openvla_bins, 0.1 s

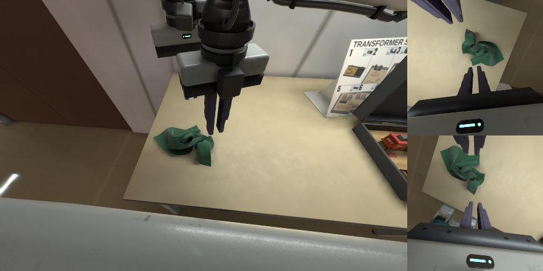R 28 -20 327, 0 58 81, 96 -23 16, 14. L -39 -124 401, 0 58 81, -96 23 -16, 14. Base. Head 6 54. Camera 1267, 0 -58 -81

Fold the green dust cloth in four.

129 128 129 128 128 128 28 126 129 129 128 126 125 27 128 128 128 128 128
